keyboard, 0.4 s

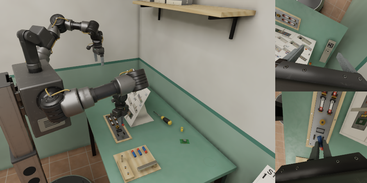R -105 781 997, 0 100 0, 63 0 78, 13. L -304 510 1427, 0 100 0, -57 0 82, 110. Base. Camera 874, 0 48 88, 100 -1 0

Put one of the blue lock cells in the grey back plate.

R> s1 x12 L> d1 s1 B -4 0 3.2
